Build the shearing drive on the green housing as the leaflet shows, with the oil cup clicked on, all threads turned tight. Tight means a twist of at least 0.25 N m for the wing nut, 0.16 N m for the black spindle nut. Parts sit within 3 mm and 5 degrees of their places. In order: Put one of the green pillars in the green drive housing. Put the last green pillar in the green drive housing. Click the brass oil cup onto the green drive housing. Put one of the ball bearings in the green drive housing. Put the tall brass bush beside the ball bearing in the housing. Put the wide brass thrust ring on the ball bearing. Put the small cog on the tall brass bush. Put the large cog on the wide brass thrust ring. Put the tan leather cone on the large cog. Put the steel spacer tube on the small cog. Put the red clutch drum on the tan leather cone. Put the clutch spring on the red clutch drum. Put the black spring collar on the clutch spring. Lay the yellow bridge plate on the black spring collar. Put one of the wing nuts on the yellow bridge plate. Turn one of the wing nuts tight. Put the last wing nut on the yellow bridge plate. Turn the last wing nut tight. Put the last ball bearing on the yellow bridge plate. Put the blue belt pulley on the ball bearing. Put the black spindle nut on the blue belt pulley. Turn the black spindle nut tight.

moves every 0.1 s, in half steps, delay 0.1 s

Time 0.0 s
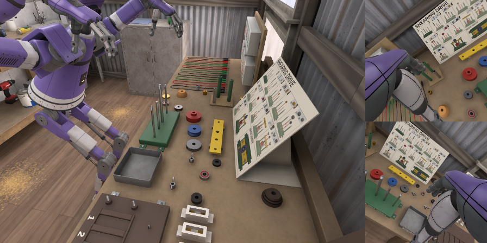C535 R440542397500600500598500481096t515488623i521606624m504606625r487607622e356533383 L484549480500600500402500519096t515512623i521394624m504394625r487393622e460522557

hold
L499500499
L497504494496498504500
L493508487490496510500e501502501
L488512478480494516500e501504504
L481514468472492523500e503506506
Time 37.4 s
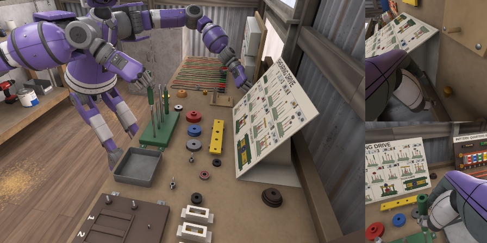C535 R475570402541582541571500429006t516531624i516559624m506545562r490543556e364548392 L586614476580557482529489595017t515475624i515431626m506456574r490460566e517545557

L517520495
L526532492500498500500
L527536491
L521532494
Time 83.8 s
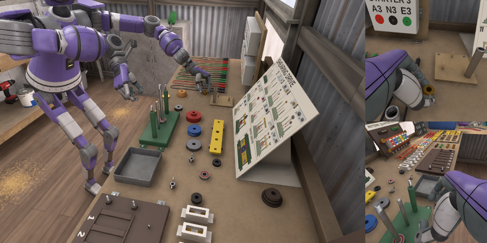C535 R462592423556582491485500401025t516519606i516574608m506544574r490540566e381536410 L532626501509582443401500483009t515470624i515436625m506456574r490459565e458561579

Lm500500497r500500497
Lm500500497
Lm500500497r500500497
Lt501484495m500500497r500499497
hold
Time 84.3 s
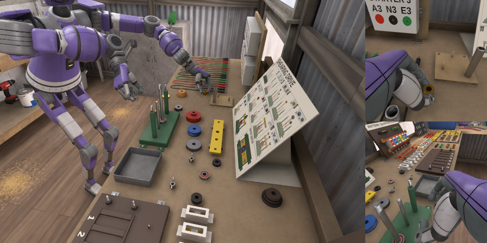C535 R462592423556582491485500401025t516519606i516574608m506544574r490540566e381536410 L531626502509582443401500483007t515468623i516437624m506456568r490459560e458561579

Lm500500497r500499497
R500498500 L500498500
R500490500 L500492500m500500497r500499498
R500476500 L500480500
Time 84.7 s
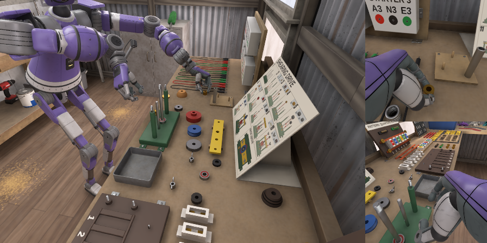C535 R462592423556582491485500401025t516519606i516574608m506544574r490540566e381536410 L531626502509582443401500483007t515468623i516437624m506456565r490458557e458561579

R499452501 L494462503500498500500
R500432500 L483444505500492500500e496468525
R500424500e487458504 L466430513500484500500e492464538
R500424500 L450418514500476500500e490462539
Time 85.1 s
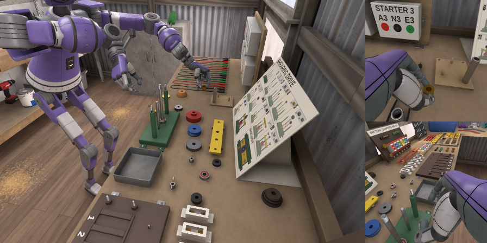C535 R462581423556582491485500401025t516519606i516574608m506544574r490540566e379532410 L529617502512582444402500479007t515468623i516437624m506456564r490457556e457557582

R499444501 L443416518500472500500
R500464500 L440412518500472500500
R500484500 L440412521501472501500
L440412521501470501500e494464514
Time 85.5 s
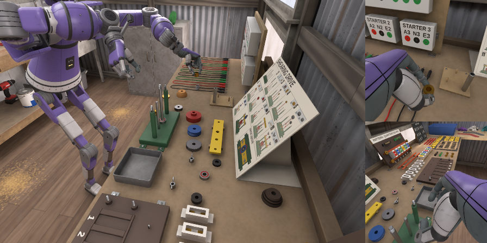C535 R462571423556582491485500401025t516519606i516574608m506544574r490540566e377526411 L518599506523582447408500461007t515468623i516437624m506456564r490457556e455550590

L440414518501470501500e495460510
L441416516500472500500e497462500
L444418517500472500500e500460494
L447422517501474501500
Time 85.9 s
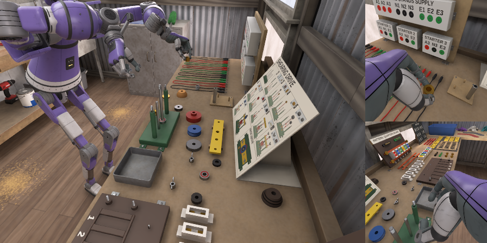C535 R462570423556582491485500401025t516519606i516574608m506544574r490540566e377525411 L506581511534581453418501443007t515468623i516437624m506456564r490457556e454543592

L457442513501480501500
L471458508501486501500
L486482502
hold
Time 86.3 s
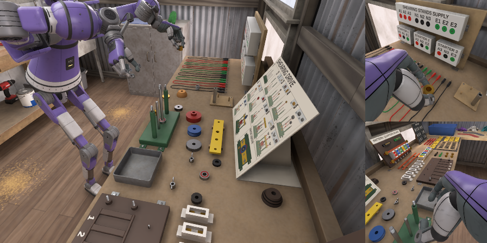C535 R462570423556582491485500401025t516519606i516574608m506544574r490540566e377525411 L498570513539582458426501432007t515468623i516437624m506456564r490457556e454537591

L500498500
Lt503483495m500499499r500499500
hold
B500499500
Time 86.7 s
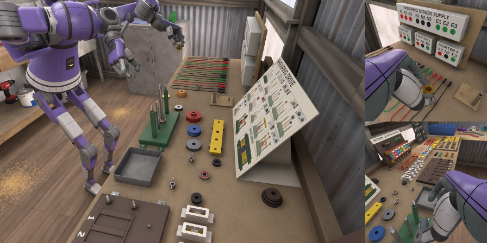C535 R462571423556582491485500401025t516519606i516574608m506544574r490540566e377525411 L498570513539582458426501432007t515468624i516437624m506455563r490457556e454536590

B501497501
B501495502
B502493503
B502491504
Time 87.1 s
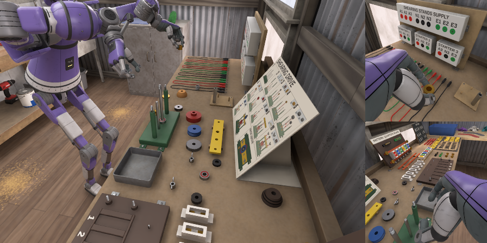C535 R462571422556582491485500401025t516519606i516574608m506544574r490540566e377525410 L498570513539582458427500432007t516468624i516437624m506455563r490457556e453536590

B502489505
B503487506
L499500499 B503484506
R501500499 B504482507
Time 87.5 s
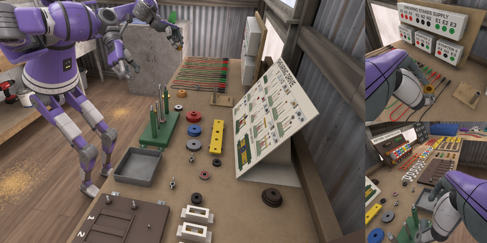C535 R462570419557582492487500401025t516519606i516574608m506544574r490540566e378525406 L497570510540582459428500431007t516468624i516437624m506455563r490457556e451536587

B504481508
B504479509
Lt500484494 B505477510
B505475511
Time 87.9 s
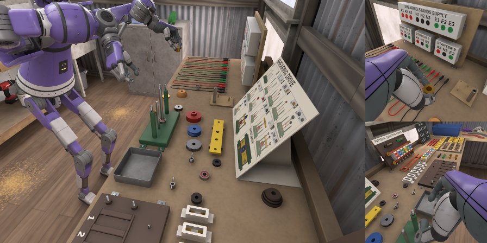C535 R463571414557582493489500401025t516519606i516574608m506544574r490540566e378525399 L495570505541582460429500429007t516468624i516437624m506455563r490457556e448536581

B506474511
B506472512
B506471512
B506469513
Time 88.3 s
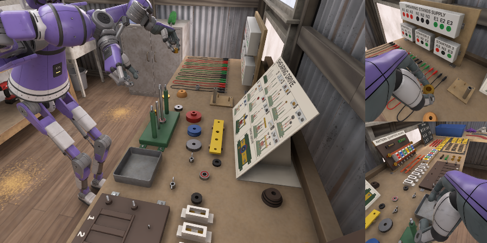C535 R464570407557582495492500400025t516519606i516574608m506544574r490540566e380525390 L493570499542582461432500427007t515468623i516437624m506455563r490457556e443536574

B507468513
B508466515
B508465515
B508464515
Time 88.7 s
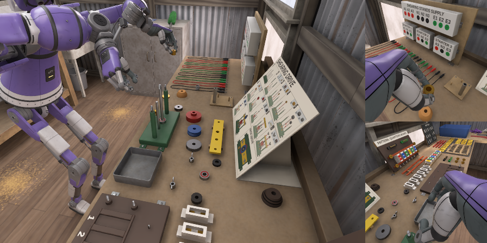C535 R465571398557582498496500400025t516519606i516574608m506544574r490540566e382525378 L490570492544582463435500424007t515468623i516437624m506455563r490457556e438536564

B508463515
B508462516
B508461517
B508460517
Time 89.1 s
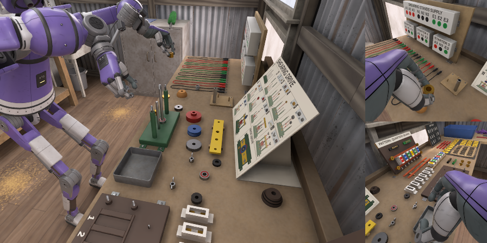C535 R467571388557582500501500400025t516519606i516574608m506544574r490540566e385525364 L488570483545582465438500421007t515468623i516437624m506455563r490457556e432536553

B509460517
B509459517
B509458518
B509458518
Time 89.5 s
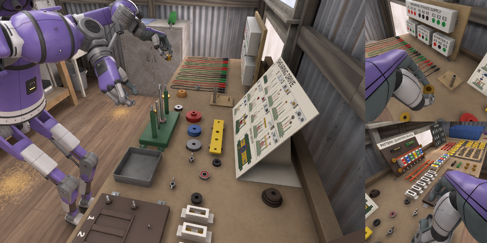C535 R469571377557582503506500400025t516519606i516574608m506544574r490540566e388525350 L486570473547582467442500418007t515468623i516437624m506455563r490457556e427536541

B510457518
B509457518
B509458518
B509458518
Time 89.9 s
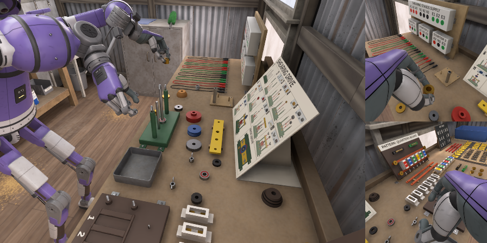C535 R472571366557582506511500401025t516519606i516574608m506544574r490540566e393525335 L484570463548582470447500415007t515468623i516437624m506455563r490457556e421536527

B509458518
Lt502483495 B509458518
B509459517
B509459517
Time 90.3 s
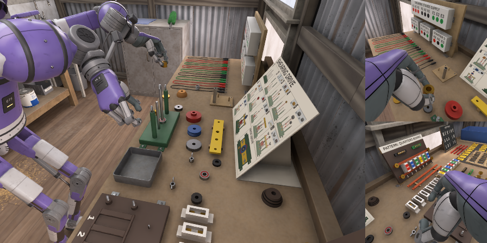C535 R476571356556582509516500401025t516519606i516574608m506544574r490540566e399525320 L482570453550582472451500413007t515468624i516437624m506455563r490457556e417536514

B509460517
B509460517
B509461516
B508462516
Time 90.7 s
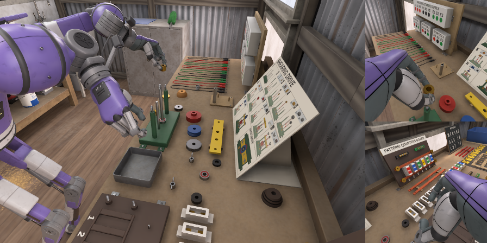C535 R480571346556582512521500402025t516519606i516574608m506544574r490540566e405525306 L482570443551582475455501410007t515468624i516437624m506455563r490457556e413536501

B508462516
B508464516
B508465515
B507466514
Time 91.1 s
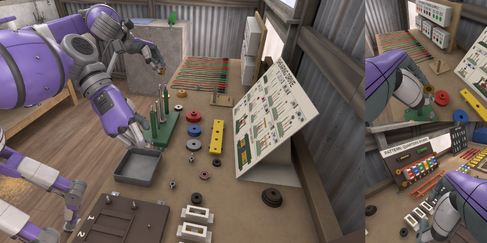C535 R484571337555582514526500403025t516519606i516574608m506544574r490540566e411525293 L481570434552582477460501409007t515468624i516437624m506455563r490457556e410536488

B507467514
B507469513
B506470513
B506471512
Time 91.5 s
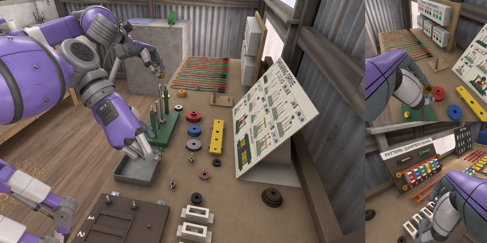C535 R488570329555582517529500404025t516519606i516574608m506544574r490540566e417525283 L482570426553582479463500407007t515468624i516437624m506455563r490457556e408536478

B505474511
B505476510
B505478510
B505479509
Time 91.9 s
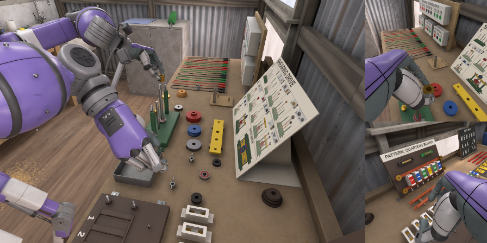C535 R492571323554582518532500405025t516519606i516574608m506544574r490540566e422525274 L482570420554582481466500406007t515468624i516437624m506455563r490457556e407536468

B504480508
B503482507
B503485506
B503487506
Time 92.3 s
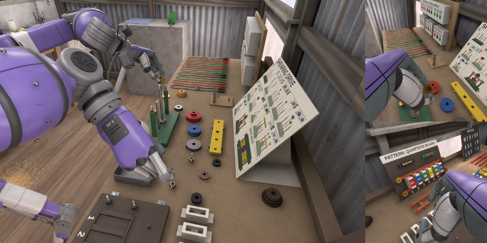C535 R494571318554582520535500406025t516519606i516574608m506544574r490540566e426525268 L482570415554582482468501405007t515468624i516437624m506455563r490457556e406536462

B502489505
B502491504
B502493503
B501495502
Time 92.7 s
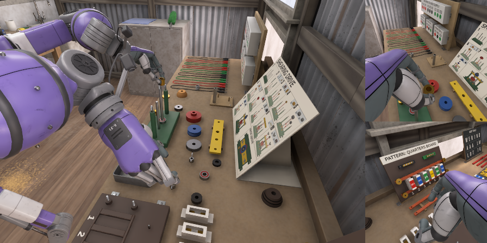C535 R496571316553582520536500407025t516519606i516574608m506544574r490540566e428525264 L483570413555582483470501405007t515468624i516437624m506455563r490457556e406536458

hold
hold
hold
hold
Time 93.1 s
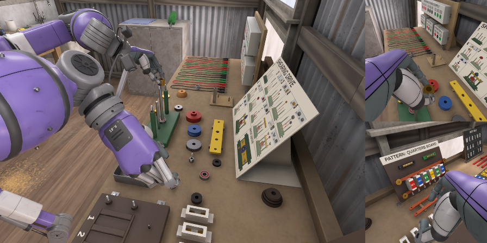C535 R496570316553582520536500407025t516519606i516574608m506544574r490540566e429525263 L483570412555582483470500405007t515468624i516437624m506455563r490457556e406536457

hold
L493516504500498500500
L484534509500494500500
L475560518500488500500
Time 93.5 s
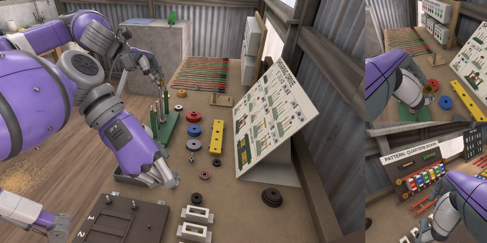C535 R496571316553582520536500407025t516519606i516574608m506544574r490540566e429525263 L482572413555582484471500404007t515468624i516437624m506455563r490457556e406537457

L472574520499486499500
L478566515500490500500
L488546508e499514501
L496524501500498500500
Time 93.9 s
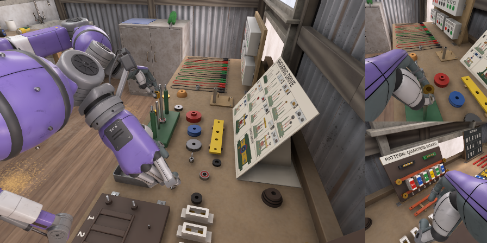C535 R496571316553582520536500407025t516519606i516574608m506544574r490540566e429525263 L477585416556582488478500402007t515468624i516437624m506455563r490457556e404543459

hold
hold
hold
L500504503
L500508503
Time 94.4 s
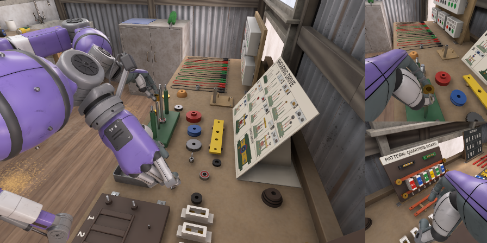C535 R496571316553582520536500407025t516519606i516574608m506544574r490540566e429525263 L477587416556582488479500402007t515468624i516437624m506455563r490457556e404544459

L500512503
L499514501
L499518501
L500520500t503483494i502516495
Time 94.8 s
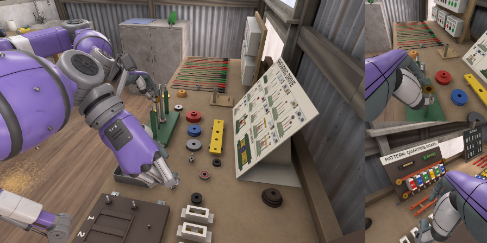C535 R496571316553582520536500407025t516519606i516574608m506544574r490540566e429525263 L477589417556582488479500402007t515468624i516437624m506455563r490457556e404545460

L500514500
hold
hold
L500518500
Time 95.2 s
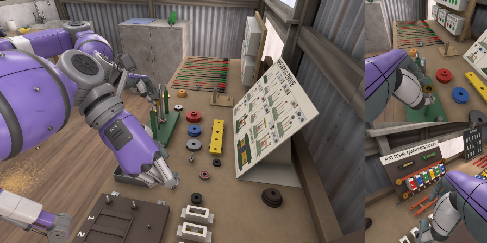C535 R496571316553582520536500407025t516519606i516574608m506544574r490540566e429525263 L477592417556582488479500402007t517468624i515437625m506455563r490457556e404546460

L500540500
L500568500e504524499
L500584500t500483494e507528496
L500594500e512538489
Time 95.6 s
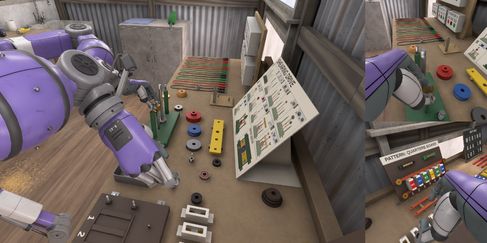C535 R496570316553582520536500407025t516519606i516574608m506544574r490540566e429525263 L477600417556582488479500402007t517468624i515437625m506455563r490457556e405549459

L500590500e510538490
L500568500
L500542500
L499520501
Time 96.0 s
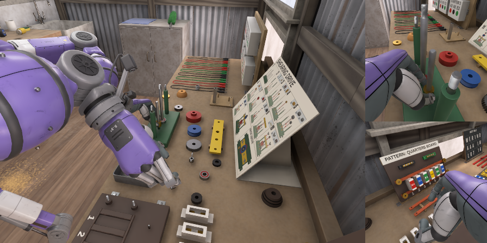C535 R496571316553582520536500407025t516519606i516574608m506544574r490540566e429526263 L477617417556582488479500402007t516467624i515437625m506455563r490457556e407557457

hold
hold
hold
Lt500492498i502509498
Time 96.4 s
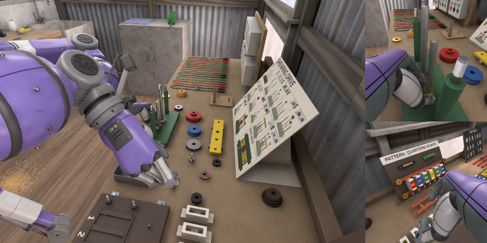C535 R496570316553582520536500407025t516519606i516574608m506544574r490540566e429525263 L477620417556582488479500402007t516467624i515437625m506455563r490457556e407558457

Lt500499500i500501500
Lt500501500i500499500
Lt500501500i499498500
Lt500502500i500498500
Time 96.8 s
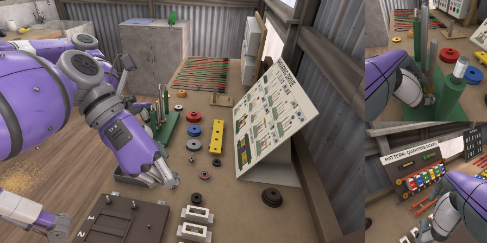C535 R496571316553582520536500407025t516519606i516574608m506544574r490540566e429525263 L476620417556582488479500402009t516469624i515435625m506455563r490457556e407558457

Lt500502500i500497500
Li500498500
Lt500503500i500499500m500501503r500501502
Lt500503500m500501506r500502506
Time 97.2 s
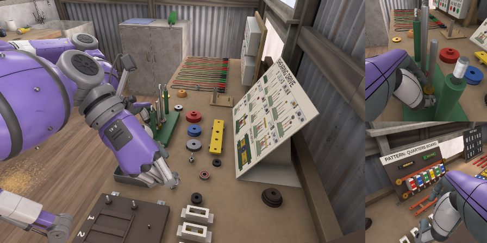C535 R496571316553582520536500407025t516519606i516574608m506544574r490540566e429525263 L476620417556582488479500402013t516471624i515432625m506455563r490457556e407558457

Lt499503500i500499500r500503507
Lr500502507
Lm500500502
Lm500500502
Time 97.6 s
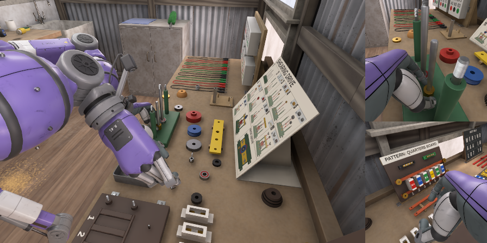C535 R496571316553582520536500407025t516519606i516574608m506544574r490540566e429525263 L476620417556582488479500402016t515474624i515431625m507456568r490460563e407558457

Lt500501500m500500502r500500501
L493496501m500500502r500500501
L481492504m500500502
L470482506m500500502
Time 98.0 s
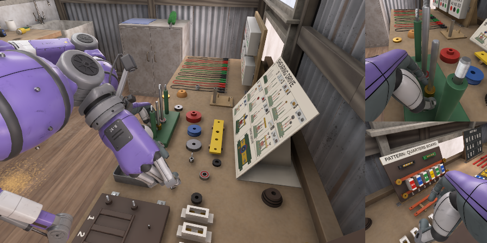C535 R496571316553582520536500407025t516519606i516574608m506544574r490540566e429525263 L475619417556582488479500402017t515475624i515431625m507456571r490460566e406558457

L462470509m500500502
L460464510m500500502
L469466507m500500502
L481474504
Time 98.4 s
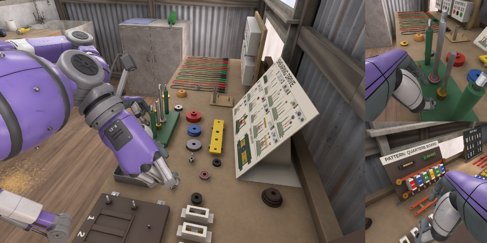C535 R496570316553582520536500407025t516519606i516574608m506544574r490540566e429525263 L468613419556582488479500402017t515475624i515431625m507456573r490460566e401556461

L493488501
hold
hold
Lt500501501i500498501
Lt500509502i499489502
